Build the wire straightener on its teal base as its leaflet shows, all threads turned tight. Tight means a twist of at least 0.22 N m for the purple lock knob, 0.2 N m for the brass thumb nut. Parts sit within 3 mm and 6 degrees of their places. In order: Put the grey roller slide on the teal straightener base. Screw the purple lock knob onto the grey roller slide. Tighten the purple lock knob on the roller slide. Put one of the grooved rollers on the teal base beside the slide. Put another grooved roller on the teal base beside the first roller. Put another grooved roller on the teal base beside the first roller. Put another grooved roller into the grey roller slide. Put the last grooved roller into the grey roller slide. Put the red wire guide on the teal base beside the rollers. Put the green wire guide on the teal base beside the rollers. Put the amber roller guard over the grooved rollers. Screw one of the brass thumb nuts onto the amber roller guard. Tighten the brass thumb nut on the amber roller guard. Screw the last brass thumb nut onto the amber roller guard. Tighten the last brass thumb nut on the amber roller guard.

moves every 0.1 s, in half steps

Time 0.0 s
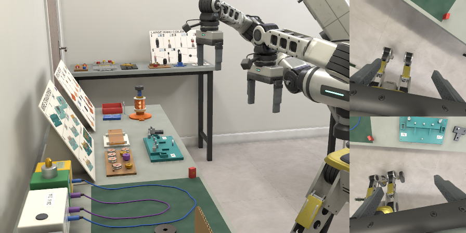C516 R530569640500600500455501589110e576540690 L566589572500600500455500589110e602545511

hold
B504500500
B514500501
B528500502
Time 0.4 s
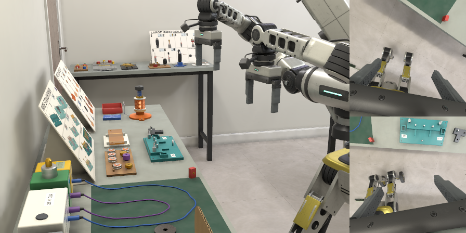C516 R529569640500600499455501589110e574540689 L564588571500600500455500589110e601545510

B541500503
B552500504
B559500504
B562500504
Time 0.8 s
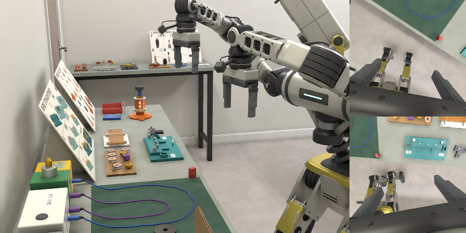C516 R506569627500600499454501589110e554540679 L543589559500600500454500589110e583545500

B562501504
B559501504
B553500504
B543500504
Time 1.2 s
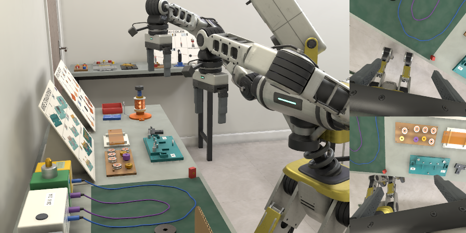C516 R486569615500600500453500588110e531540666 L523589548500600500453500588110e562545488

B531500502
B517500501
hold
hold
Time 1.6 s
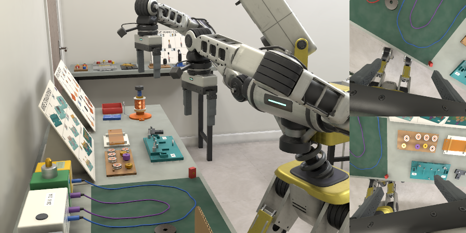C516 R478569610501600500453501588110e522540661 L516589543500600500453500588110e554545483

hold
hold
hold
hold
hold
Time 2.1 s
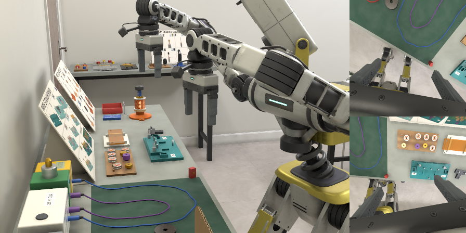C516 R479569611500600500453501588110e523540662 L516589544500600500453500588110e554545484

R501500519501514502460
R502502540502532503460e520508520
R503504565504550505460e542500526
R505504581506562505460e557490527
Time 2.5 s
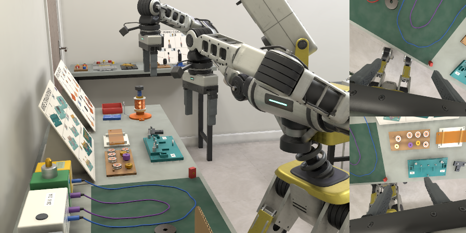C516 R479570619498600501472498596070e527541665 L516589544500600500453500588110e554545484

R505502591508570507468e568482522
R506502595508574507500e573472511
R507502597508574507500e571472505
R507502597509574508500e556484506
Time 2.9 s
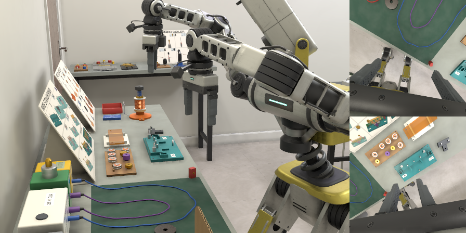C516 R480570638496600507525494597038e542536669 L516589544500600500453500588110e554545484

R507502597509574508500e543494508
R506504595508574507500e535496504
R507502594508574507500
R507502594508574507500
